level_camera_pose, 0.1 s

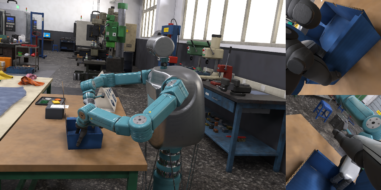R -222 462 1365, 4 99 -10, 30 -11 -95, 28, tips 60 101 77, 26 140 100, 4 148 108. L -280 545 1307, -20 98 -6, 31 0 -95, 3, tips 14 -36 124, 20 -54 125, 4 -55 125. Base. Camera 577, 2 20 98, 100 -9 0
R445616591504599490530489405028t500500500i500500500m500500500 L430636577480598494531500405003t500500500i500500500m500500500 B500500500

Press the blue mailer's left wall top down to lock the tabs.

R445616591504599490530489405000t497483516i495413503m501425515 L430636577480598494531500405000t506472487i500519491m501508497
